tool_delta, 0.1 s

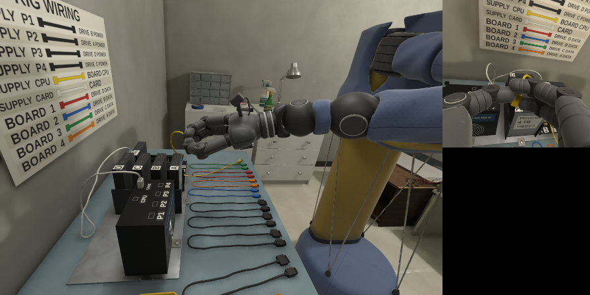R -71 185 442, -95 31 11, 7 -15 99, 0, tips 0 -11 158, 15 -1 158, -15 13 160. Base. Camera 1231, 3 41 91, 100 -7 0

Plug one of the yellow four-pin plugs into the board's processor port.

R482459512497519499500t500512493i500494496m500489494 B500500500
